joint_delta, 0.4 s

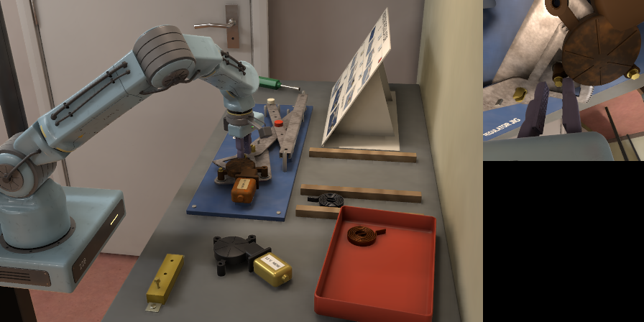R joints -2 52 59 100 -71 69 -95, 473 322 56, 0 0 -100, -41 -91 0, 20. Torso joints 572. Base. Camera 769 -1007 727, -19 87 -46, 98 20 -4

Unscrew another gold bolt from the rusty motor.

R421431356493658411811492
